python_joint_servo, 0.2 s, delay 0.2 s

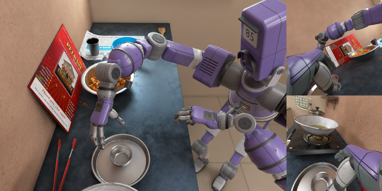R joints -23 135 64 63 127 -59 6, 674 -249 1007, -7 34 -94, 98 21 0, 96, tips 15 -12 123, 21 106 124, 4 106 126, -13 106 122. L joints 111 33 -65 136 -137 52 -123, 419 -119 981, 19 -59 -79, -48 64 -60, 38, tips 15 -21 124, 21 -73 125, 4 -73 126, -13 -74 122. Torso joints 262. Camera 899 128 1652, -49 -49 -72, -71 71 1
right.servo_j([-0.401, 2.352, 1.123, 1.108, 2.218, -1.021, 0.096])
right.gripper.move(0.096)
right.move_thumb(0.015, -0.012, 0.123)
right.move_index(0.021, 0.106, 0.124)
right.move_middle(0.004, 0.106, 0.126)
right.move_ring(-0.013, 0.106, 0.122)
left.servo_j([1.934, 0.573, -1.137, 2.371, -2.383, 0.907, -2.155])
left.gripper.move(0.038)
left.move_thumb(0.015, -0.021, 0.124)
left.move_index(0.021, -0.073, 0.125)
left.move_middle(0.004, -0.073, 0.126)
left.move_ring(-0.013, -0.074, 0.122)
torso.move(0.262)

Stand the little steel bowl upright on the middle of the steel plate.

right.servo_j([-0.388, 2.370, 1.132, 1.060, 2.229, -1.062, 0.080])
right.move_ring(-0.013, 0.107, 0.122)
